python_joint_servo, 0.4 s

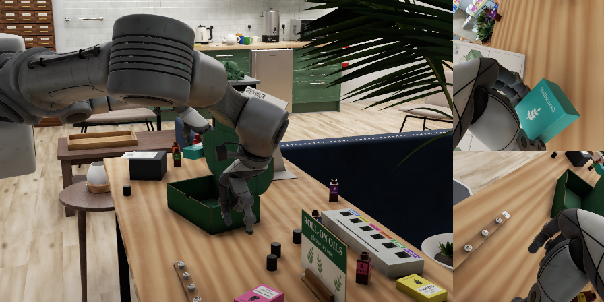R joints 44 100 -58 130 112 -50 -50, 433 -392 151, -2 -15 -99, 15 98 -15, 45, tips 12 9 132, 16 93 134, 7 47 80, -11 44 71. L joints 50 42 -28 64 72 -70 -62, 793 371 86, 23 20 -95, -35 93 11, 50, tips 13 -16 134, 25 -82 135, 7 -82 135, -11 -81 131. Torso joints 722. Base. Camera -139 -1224 571, 53 81 -26, 83 -55 -1
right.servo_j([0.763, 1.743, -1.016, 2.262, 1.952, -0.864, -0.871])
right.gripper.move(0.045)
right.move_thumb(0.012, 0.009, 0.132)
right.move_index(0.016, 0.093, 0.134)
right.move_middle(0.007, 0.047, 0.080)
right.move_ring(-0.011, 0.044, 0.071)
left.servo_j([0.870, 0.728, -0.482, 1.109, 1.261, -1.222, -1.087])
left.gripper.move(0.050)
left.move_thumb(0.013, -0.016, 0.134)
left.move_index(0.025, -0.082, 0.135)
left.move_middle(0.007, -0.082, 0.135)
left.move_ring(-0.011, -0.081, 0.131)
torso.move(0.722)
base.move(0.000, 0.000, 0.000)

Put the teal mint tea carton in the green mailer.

right.servo_j([0.734, 1.667, -1.005, 2.058, 2.097, -1.029, -1.299])
right.move_index(0.017, 0.092, 0.134)
right.move_ring(-0.011, 0.044, 0.072)
left.servo_j([0.692, 0.825, -0.447, 1.619, 1.076, -1.281, -0.556])
left.gripper.move(0.036)
left.move_thumb(0.014, -0.035, 0.131)
left.move_index(0.024, -0.073, 0.134)
left.move_middle(0.006, -0.077, 0.134)
left.move_ring(-0.011, -0.078, 0.131)
